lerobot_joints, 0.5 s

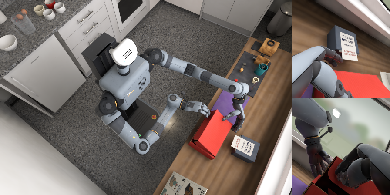R joints 61 22 -83 104 -35 -84 97, 545 152 126, 83 17 -52, 51 11 85, 0, tips 15 44 122, 24 51 124, 6 50 124, -13 51 121. L joints 41 37 -7 80 81 -78 61, 689 175 106, -17 -93 -33, -86 -2 51, 88, tips 17 6 124, 28 -99 125, 6 -99 125, -17 -99 121. Torso joints 534. Base. Camera 536 -339 1175, -31 30 -90, 79 61 -6
{"right_j1.pos": 61.4, "right_j2.pos": 21.7, "right_j3.pos": -83.5, "right_j4.pos": 103.6, "right_j5.pos": -34.9, "right_j6.pos": -83.9, "right_j7.pos": 97.4, "right_grip.pos": 0, "right_thumb_x.pos": 15.3, "right_thumb_y.pos": 44.4, "right_thumb_z.pos": 121.5, "right_index_x.pos": 23.8, "right_index_y.pos": 50.8, "right_index_z.pos": 124.5, "right_middle_x.pos": 5.6, "right_middle_y.pos": 50.3, "right_middle_z.pos": 123.8, "right_ring_x.pos": -13.0, "right_ring_y.pos": 51.5, "right_ring_z.pos": 120.6, "left_j1.pos": 41.4, "left_j2.pos": 36.8, "left_j3.pos": -7.1, "left_j4.pos": 79.9, "left_j5.pos": 81.3, "left_j6.pos": -77.8, "left_j7.pos": 60.8, "left_grip.pos": 92, "left_thumb_x.pos": 17.2, "left_thumb_y.pos": 5.7, "left_thumb_z.pos": 123.8, "left_index_x.pos": 28.3, "left_index_y.pos": -98.7, "left_index_z.pos": 125.0, "left_middle_x.pos": 5.6, "left_middle_y.pos": -98.6, "left_middle_z.pos": 124.7, "left_ring_x.pos": -17.3, "left_ring_y.pos": -99.3, "left_ring_z.pos": 120.8, "t1.pos": 533.8, "forward.pos": 0.0, "left.pos": 0.0, "turn_left.pos": 0.0}

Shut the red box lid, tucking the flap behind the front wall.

{"right_j1.pos": 59.9, "right_j2.pos": 20.7, "right_j3.pos": -88.8, "right_j4.pos": 95.5, "right_j5.pos": -46.3, "right_j6.pos": -83.4, "right_j7.pos": 106.9, "right_grip.pos": 0, "right_thumb_x.pos": 16.4, "right_thumb_y.pos": 42.0, "right_thumb_z.pos": 122.7, "right_index_x.pos": 23.8, "right_index_y.pos": 49.9, "right_index_z.pos": 124.5, "right_middle_x.pos": 5.6, "right_middle_y.pos": 51.3, "right_middle_z.pos": 124.8, "right_ring_x.pos": -13.4, "right_ring_y.pos": 51.6, "right_ring_z.pos": 120.8, "left_j1.pos": 33.9, "left_j2.pos": 36.5, "left_j3.pos": -5.6, "left_j4.pos": 88.6, "left_j5.pos": 77.4, "left_j6.pos": -70.1, "left_j7.pos": 57.5, "left_grip.pos": 91, "left_thumb_x.pos": 16.0, "left_thumb_y.pos": 5.0, "left_thumb_z.pos": 122.8, "left_index_x.pos": 28.1, "left_index_y.pos": -98.7, "left_index_z.pos": 125.0, "left_middle_x.pos": 5.6, "left_middle_y.pos": -98.7, "left_middle_z.pos": 124.7, "left_ring_x.pos": -17.7, "left_ring_y.pos": -99.0, "left_ring_z.pos": 120.9, "t1.pos": 533.5, "forward.pos": 0.0, "left.pos": 0.0, "turn_left.pos": 0.0}
